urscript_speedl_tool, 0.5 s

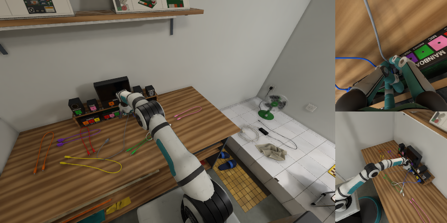R -328 735 776, -15 93 34, -38 -37 85, 24, tips 0 28 100, 8 -6 147, 12 9 149, -16 7 151, -10 -6 148. Base. Camera 783, 0 68 73, 100 0 0

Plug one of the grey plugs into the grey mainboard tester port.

speedl(in_tool([0.000, 0.000, 0.000, 0.00, 0.00, 0.00]), a=5)
rq_move(239)
set_thumb([0.000, 0.000, 0.000])
set_index([-0.008, 0.025, -0.009])
set_middle([-0.001, 0.003, 0.000])
set_ring([-0.001, -0.003, 0.001])
set_little([0.017, 0.026, -0.018])
set_base([0.000, 0.000, 0.000])
